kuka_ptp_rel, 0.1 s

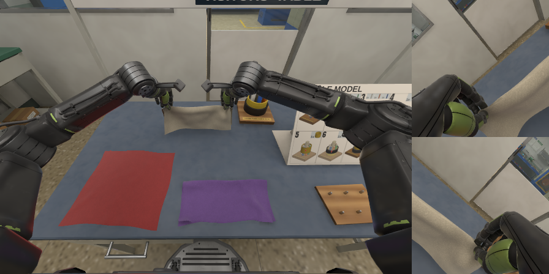R joints 87 30 -81 96 50 -76 61, 588 -77 954, 12 0 -99, 99 12 11, 0, tips 16 48 121, 21 59 125, 5 58 124, -13 55 122, -27 57 109. L joints 77 38 -67 100 47 -78 51, 590 149 954, 12 0 -99, -99 9 -12, 0, tips 17 -46 122, 20 -60 126, 4 -57 124, -13 -54 122, -27 -55 109. Torso joints 353. Base. Head 0 48. Camera 102 1 1320, 67 0 -74, 0 -100 0

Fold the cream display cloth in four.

R: PTP_REL {A1 0.50, A2 2.14, A3 -0.96, A4 2.46, A5 -0.19, A6 0.59, A7 0.96}
L: PTP_REL {A1 0.03, A2 -1.02, A3 -0.35, A4 1.15, A5 -1.11, A6 -1.24, A7 1.94}
